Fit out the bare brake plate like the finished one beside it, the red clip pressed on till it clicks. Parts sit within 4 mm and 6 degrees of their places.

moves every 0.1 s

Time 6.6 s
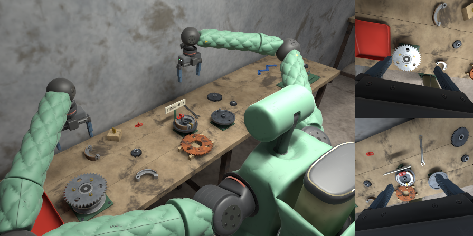C536 R511672571500600500580500560110e636637580 L402671445500600500580500560110e412647323

R502499500500500500460 L502498500
R498500498500500500460
R492502496500499500460
R480507491500499500460
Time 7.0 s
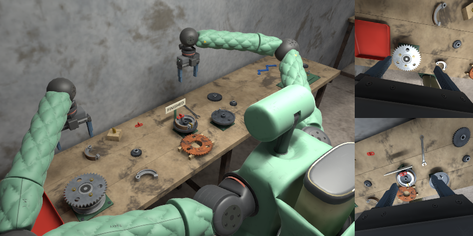C536 R509672570500600500580500561076e634637580 L402671445500600500580500560110e412646323

R468512486500498500460
R458516481500497500463e453502501
R453518480500497501500e449502499
R452518479500497501500e446503497
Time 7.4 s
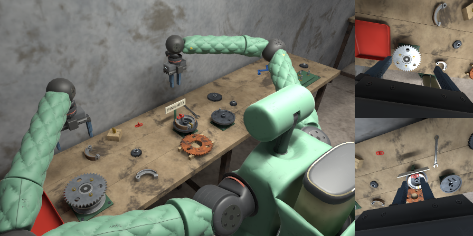C536 R491680562500600500577500563032e618637580 L402672445500600500580500560110e412646323

R451519478500497501500
R451519478500497500500
R451520479500497500500
R450520479500497501500e443510490
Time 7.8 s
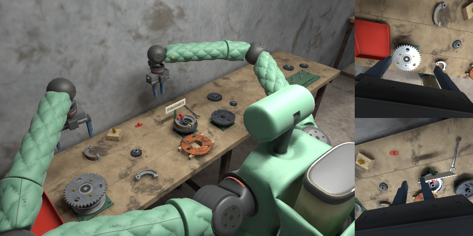C536 R470688553501600500575499567032e597639578 L402672445500600500580500560110e412646323

R451519479501497501500e445509487
R451519479501497501500e444511485
R452521479500497501500e444515484
R452520480500497501500e446515482
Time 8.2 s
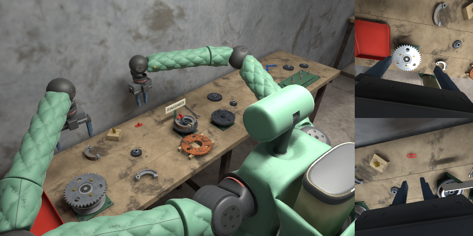C536 R450697545501600500572500570032e576642572 L402671445500600500580500560110e412646323

R452520479500497501500e445517479
R451521479500496500500e445519476
R453520480e447518474
R456520481500497501500
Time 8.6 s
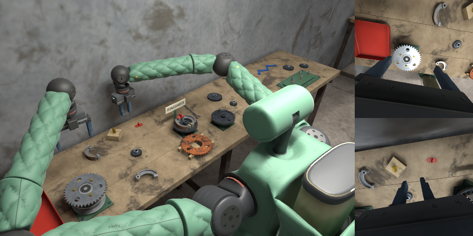C536 R429706536501600500569499573032e556648563 L402671445500600500580500560110e412646323

R462519483500497501500
R470516487
R477514490501499501500 L502498500
R484510493501499501500
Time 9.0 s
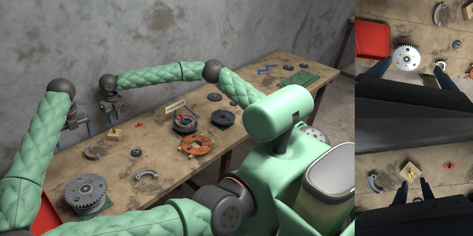C536 R417713531501600500566499575032e543653555 L402672445500600500580500560110e412646323

R491507495
R497504498
hold
hold
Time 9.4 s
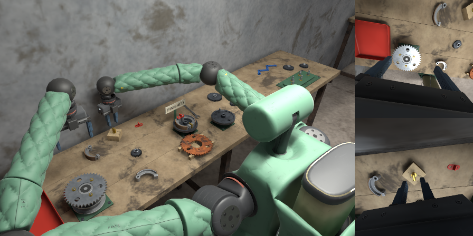C536 R415715530500600500566500575032e540655554 L402671445500600500580500560110e412646323

hold
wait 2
R502497499
R503496499
R503497500
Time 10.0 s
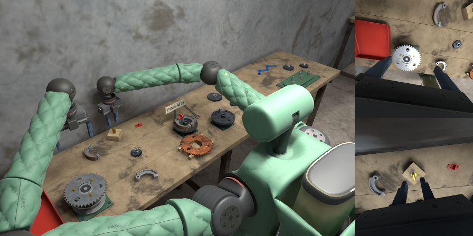C536 R415715530500600500566500575032e540654554 L402672445500600500580500560110e412646323

hold
hold
hold
R502504499
R502510499500501500500
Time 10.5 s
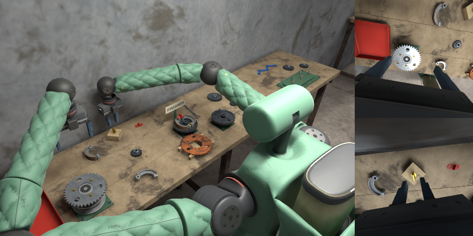C536 R415716530500600500566500575032e541655554 L402671445500600500580500560110e412646323

R502520499500502500500
R501524499500502500500
R501522499
R501515499500501501468
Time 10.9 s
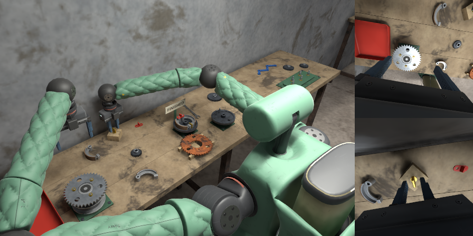C536 R415726530501600500568499573032e540660555 L402672445500600500580500560110e412646323

R502507500
R502502500500500500500
hold
hold
